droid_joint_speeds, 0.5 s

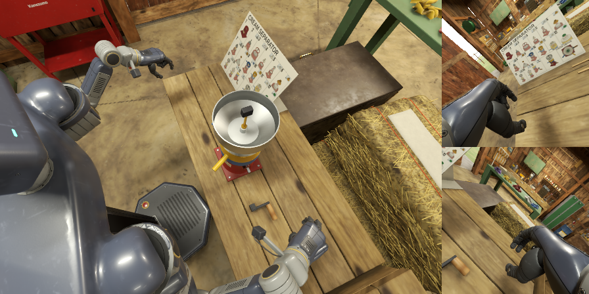R joints 94 38 -56 118 53 -82 -9, 422 -399 206, 25 0 -97, 97 0 25, 32, tips 15 24 124, 24 70 125, 6 70 125, -10 40 66, -22 39 60. L joints 101 45 -66 119 57 -74 -4, 422 398 206, 26 0 -97, -97 0 -26, 28, tips 15 -17 125, 15 -77 126, 6 -43 74, -10 -41 66, -21 -39 59. Torso joints 527. Base. Camera 229 -263 864, 23 32 -92, 80 -60 -1

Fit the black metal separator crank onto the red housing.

[0.02, -0.04, -0.02, 0.00, -0.02, 0.02, -0.03, 0.67, 0.000, 0.000, 0.000, 0.000, 0.000, 0.000, 0.000, 0.000, 0.000, 0.000, 0.000, 0.000, 0.000, 0.000, 0.000, 0.02, -0.04, -0.03, 0.00, -0.02, 0.01, -0.03, 0.71, 0.000, 0.000, 0.000, 0.000, 0.000, 0.000, 0.000, 0.000, 0.000, 0.000, 0.000, 0.000, 0.000, 0.000, 0.000, -0.088, 0.000, 0.000, 0.000]
